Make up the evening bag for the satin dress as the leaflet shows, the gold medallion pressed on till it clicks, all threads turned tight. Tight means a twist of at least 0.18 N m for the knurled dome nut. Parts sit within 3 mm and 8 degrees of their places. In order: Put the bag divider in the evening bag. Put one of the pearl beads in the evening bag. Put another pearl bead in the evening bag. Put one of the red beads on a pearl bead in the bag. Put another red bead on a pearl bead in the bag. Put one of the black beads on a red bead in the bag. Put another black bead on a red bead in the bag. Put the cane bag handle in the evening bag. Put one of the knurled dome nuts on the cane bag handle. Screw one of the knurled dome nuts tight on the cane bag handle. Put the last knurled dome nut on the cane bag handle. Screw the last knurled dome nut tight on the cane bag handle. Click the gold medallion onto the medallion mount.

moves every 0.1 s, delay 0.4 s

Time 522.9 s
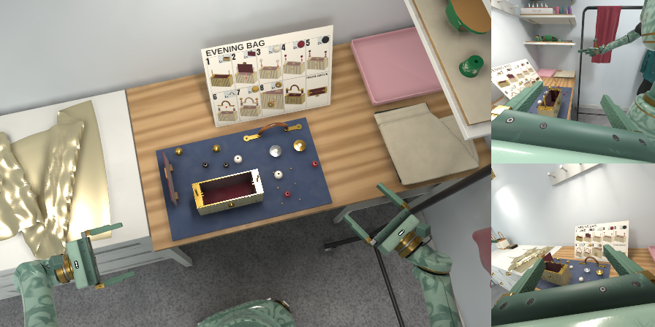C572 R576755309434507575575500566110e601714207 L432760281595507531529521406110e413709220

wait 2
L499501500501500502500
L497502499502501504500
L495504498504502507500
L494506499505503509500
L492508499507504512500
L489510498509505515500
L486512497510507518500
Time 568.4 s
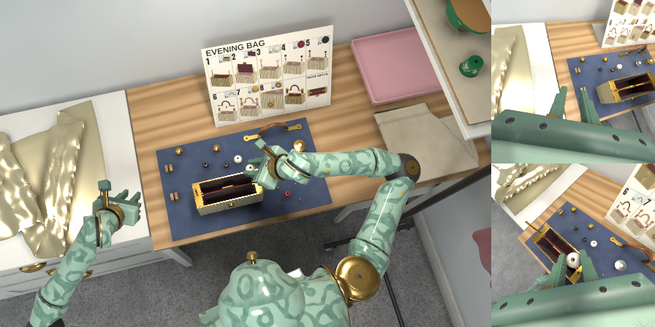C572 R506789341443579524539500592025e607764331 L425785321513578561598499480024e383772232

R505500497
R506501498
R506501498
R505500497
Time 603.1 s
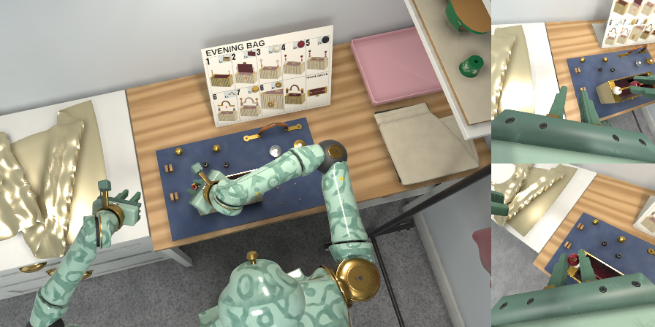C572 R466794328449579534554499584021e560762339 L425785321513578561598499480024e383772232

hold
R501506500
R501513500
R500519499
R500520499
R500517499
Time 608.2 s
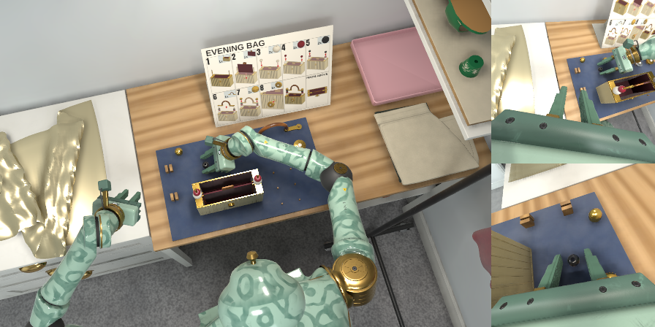C572 R468839360434574490485500599042e570793334 L425785321513578561598499480024e383772232

hold
hold
hold
R500490499
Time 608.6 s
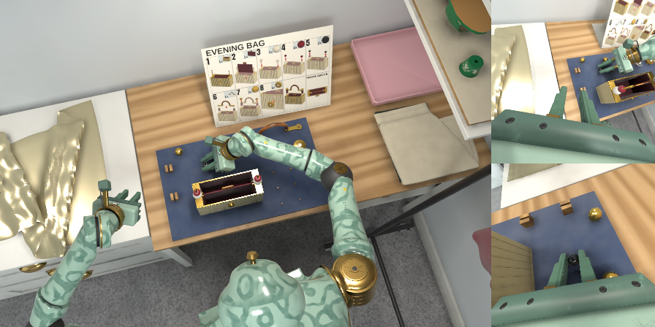C572 R469839360434575490486500599021e570793334 L425785321513578561598499480024e383772232

R500479499
R501464500
R503454498
R509449495500502500500
R517449491500504500500
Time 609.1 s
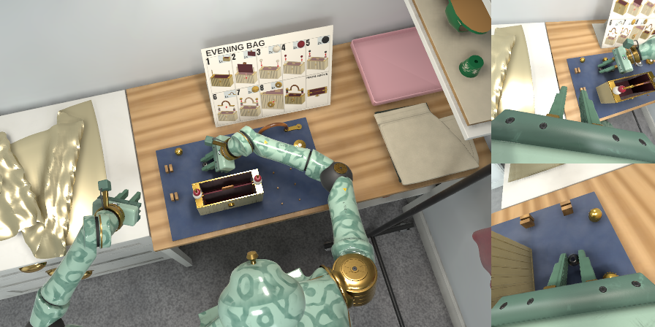C572 R468838360434574490486500599021e570793334 L425785322513578561598499480024e383772232

R526454487500507500500
R533459483500508500500
R538466479500509500500
R541469478499510500500
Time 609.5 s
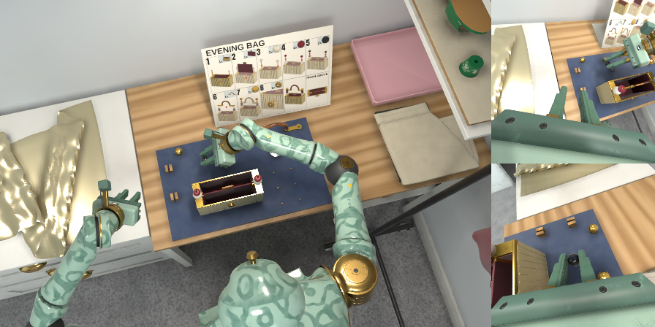C572 R470821359434575491487500599021e574784337 L425785322513578561598499480024e383772232

R542470478499510500500
R541470478499510500500
R540471479499510500500
R536475481499509500500
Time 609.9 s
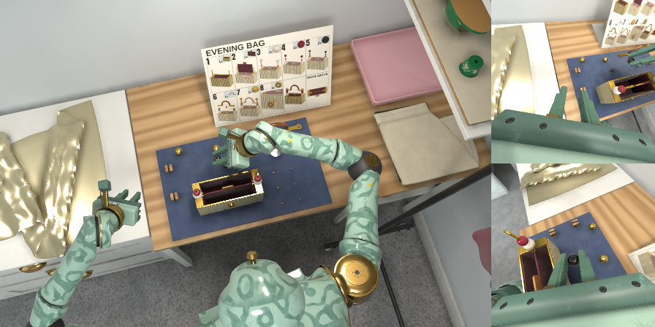C572 R483804352433574500498499600021e589777336 L425785321513578561598499480024e383772232

R527487486499506499500
R516498491500504499500
R507503495
hold
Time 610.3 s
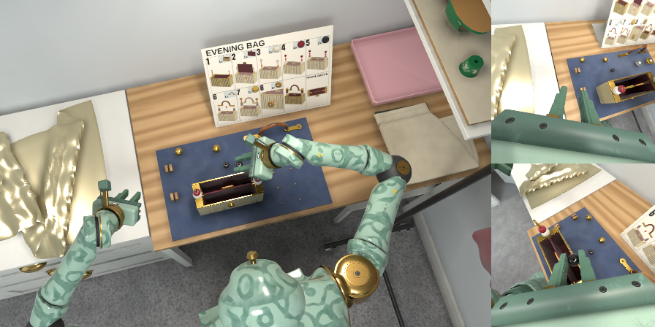C572 R500791344433574510514500599021e606771331 L425785321513578561598499480024e383772232

hold
hold
hold
hold
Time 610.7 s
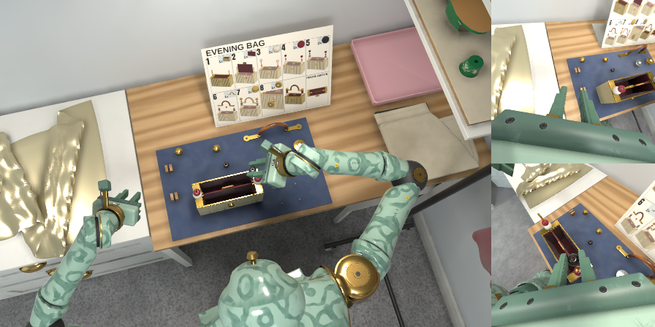C572 R508789339435574514520500598021e613769327 L425785321513578561598499480024e383772232

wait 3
R502500500
R504500499
R505501499
R505501499
R505501499
R505501498499500500500
R505502498
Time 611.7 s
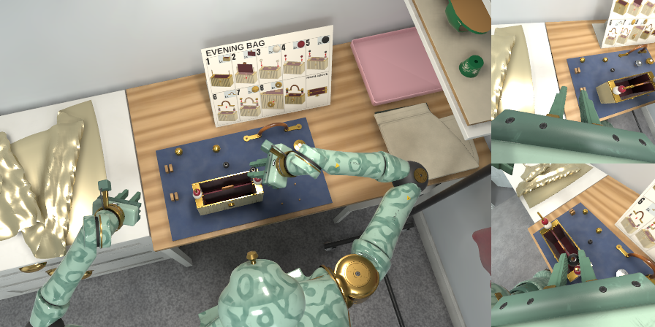C572 R508789339435575514520500598021e613769326 L425785321513578561598499480024e383772232

R505503499
R503503499
R501504499
R501505499
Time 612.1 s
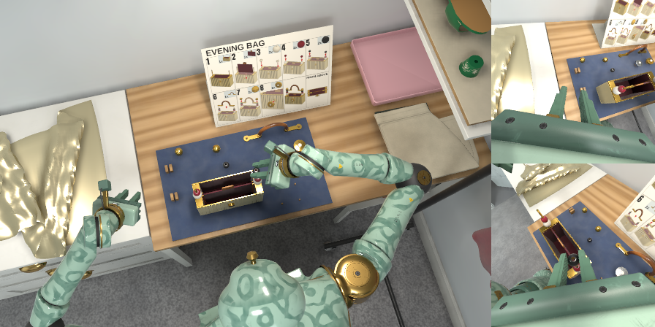C572 R510790339435575513520500598021e615769325 L425785321513578561598499480024e383772232

R501505500
R500504500
R500504500
R500505499
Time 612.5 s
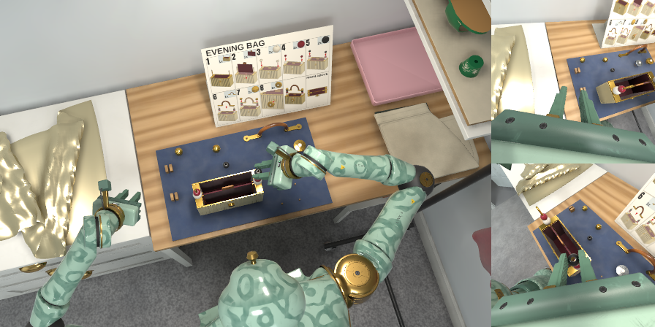C572 R511791339435575513520501598021e617769324 L425785321513578561598499480024e383772232

R500505499
R500504500
hold
hold
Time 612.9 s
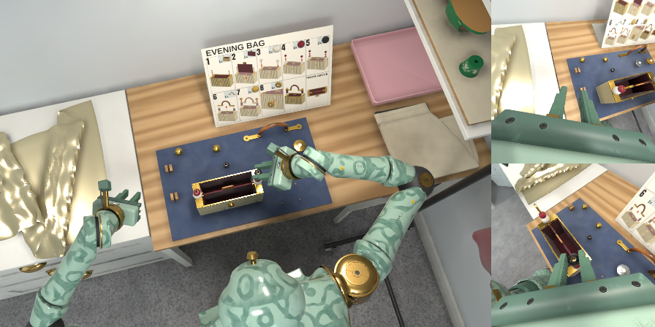C572 R512793339435575513520501598021e617770323 L425785321513578561598499480024e383772232

hold
R501506499
R501512499
R500513499
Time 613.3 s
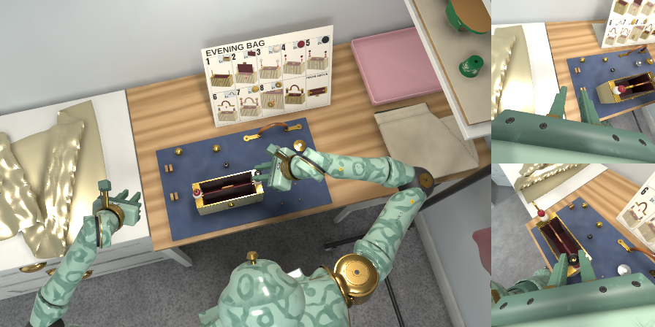C572 R511795339435575513520501598021e617771323 L425785321513578561598499480024e383772232

R500511499
hold
R500501500500500500518
hold
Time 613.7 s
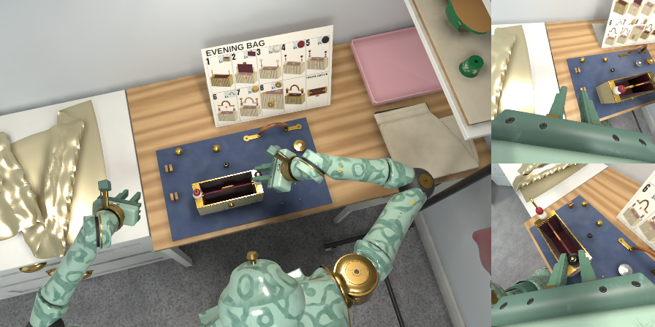C572 R512798339435575513520501598021e618772323 L425785321513578561598499480024e383772232

R500500499
hold
hold
hold
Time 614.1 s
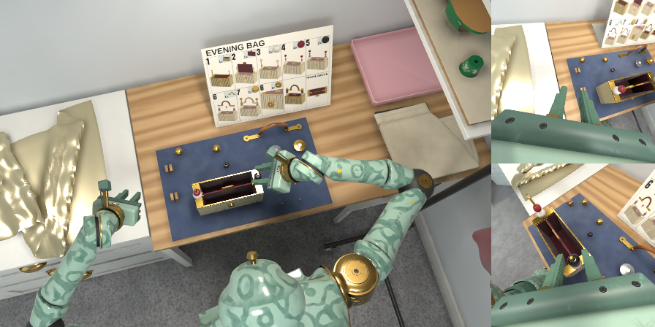C572 R512800339435575513520501598039e618773322 L425785321513578561598499480024e383772232

R500489500500499500500
R500477500500498500500
R495465503500496500500
R488461509500493500503
R475476519500489500500
R465496529501486500500
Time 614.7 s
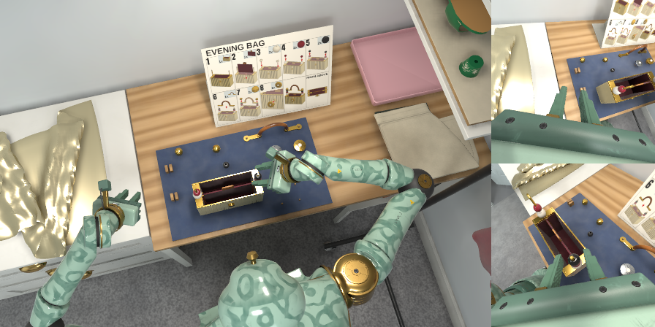C572 R512798339435575512519501598039e618771323 L425785321513578561598499480024e383772232

R459513533501485500500
R460522533501485500500
R466532528501486500500
R473542523501487500500
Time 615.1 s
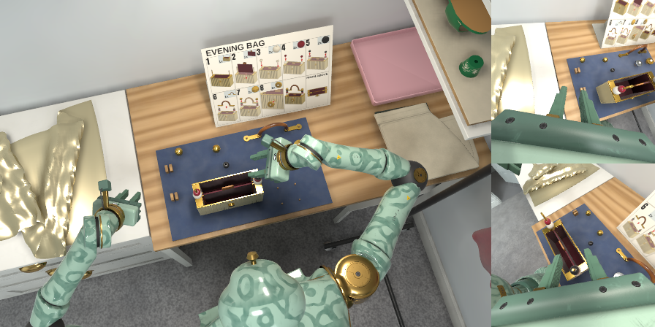C572 R507786343434575506510501599042e611768328 L425785321513578561598499480024e383772232

R482551515501489499500
R491556507501491499500
R497557502501493500500
R500554500500494500500
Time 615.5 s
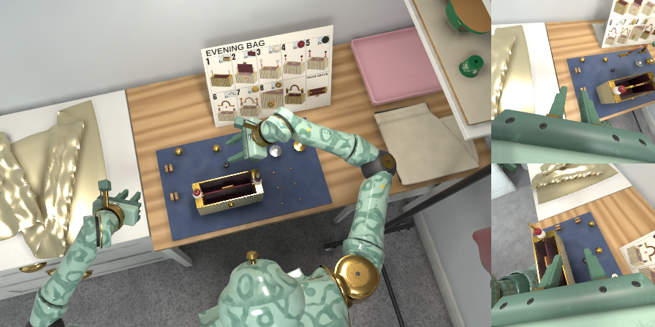C572 R491794356434575492488500599042e592772336 L425785321513578561598499481024e383772232

R501541499500496500500
R501527499501497500500
R501514499
hold
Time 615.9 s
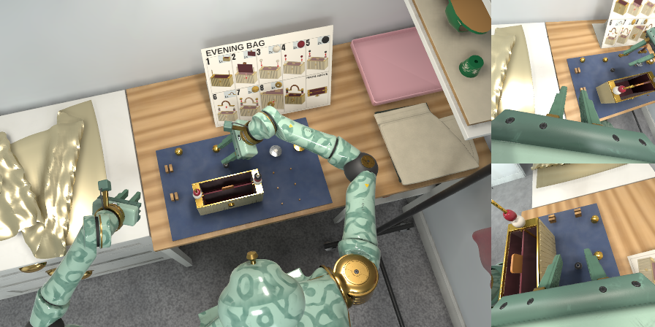C572 R485816360437576483474500597042e584781337 L425785321513578561598499480024e383772232

hold
hold
hold
hold
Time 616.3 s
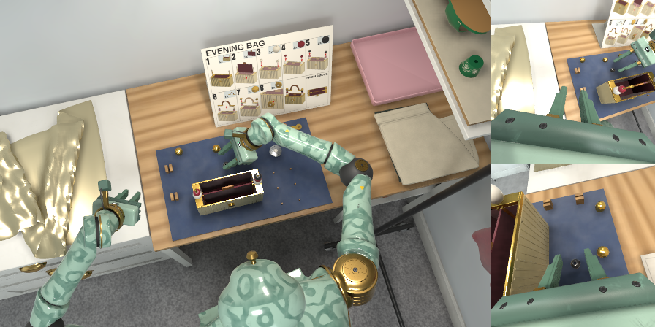C572 R485829360438576480469500595042e583787335 L425785321513578561598499480024e383772232

hold
R501507499
R501515498499500500500
R501520498
R501520499
R501518499
